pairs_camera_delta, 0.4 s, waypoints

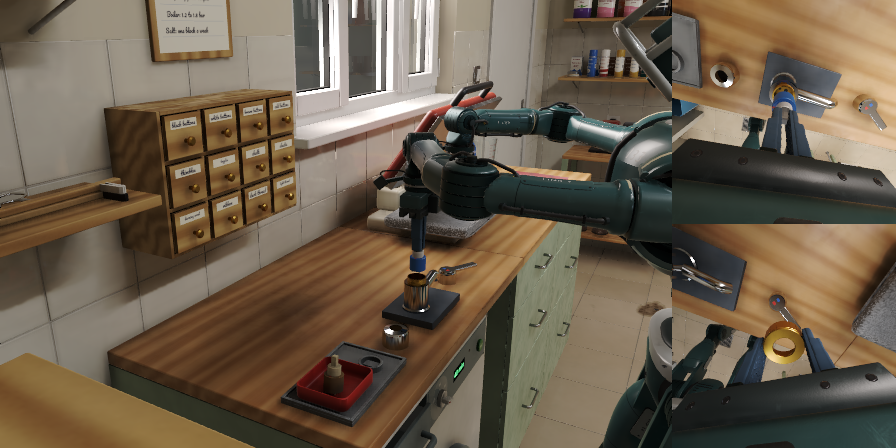R 295 -44 1455, 1 95 31, -10 -31 95, 47. L 176 42 1271, 2 95 31, 47 -29 83, 8. Base. Camera 608, -2 -95 -31

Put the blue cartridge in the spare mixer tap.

R: position x=+0 y=+0 z=+0 grip=-9 | L: position x=+0 y=+24 z=+8 rotation rx=+0.4 ry=-0.4 rz=-0.3 grip=-8 | base forward=+0 left=+0 turn_left=+0.0
